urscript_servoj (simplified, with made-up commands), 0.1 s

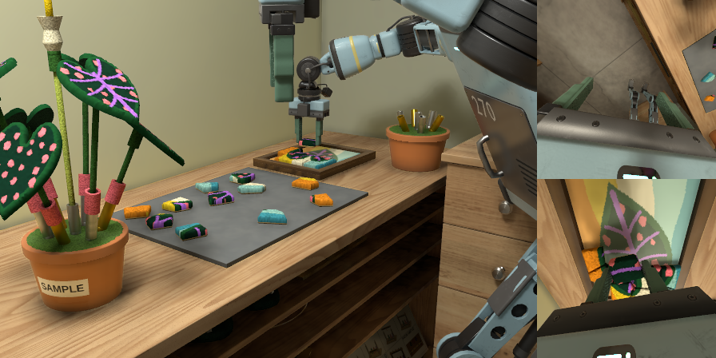R joints 89 90 -81 78 -86 72 110, 376 -672 73, 1 1 -100, -85 53 0, 53. L joints 129 48 -74 90 100 -115 45, 512 304 373, 0 -1 -100, 0 -100 1, 110. Torso joints 411. Base. Camera 553 1019 470, -3 -96 -29, -100 4 -2
right: servoj([1.5558, 1.5635, -1.4148, 1.3681, -1.4997, 1.2533, 1.9235])
right: rq_move(133)
left: servoj([2.2463, 0.8390, -1.2846, 1.5705, 1.7402, -2.0152, 0.7929])
left: rq_move(0)
set_torso([0.411])
set_base([0.000, 0.000, 0.0000])

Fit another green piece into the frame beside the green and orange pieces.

right: servoj([1.5397, 1.5462, -1.4139, 1.2957, -1.4903, 1.2428, 2.0329])
right: rq_move(140)
set_base([0.000, 0.000, 0.0001])
